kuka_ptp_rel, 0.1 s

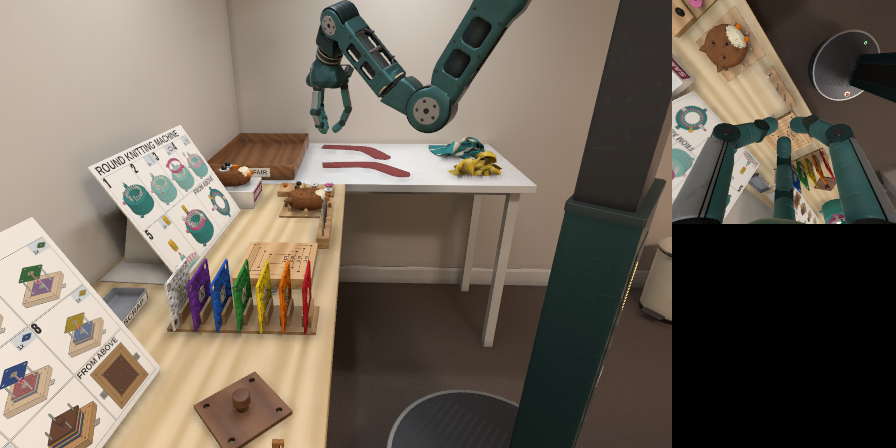R joints -15 20 115 -24 -101 -154, 493 62 294, 0 0 -100, -92 40 0, 18, tips 0 -17 152, 15 9 152, -15 9 152. Torso joints 835. Base. Camera -202 830 503, 60 -68 -41, -75 -66 -1

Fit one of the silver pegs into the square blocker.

PTP_REL {A1 0.08, A2 0.07, A3 -0.19, A4 0.08, A5 0.10, A6 0.00}
GRIP(18.1)
SET_base({forward 0.1, left 0.0, turn_left 2.26})
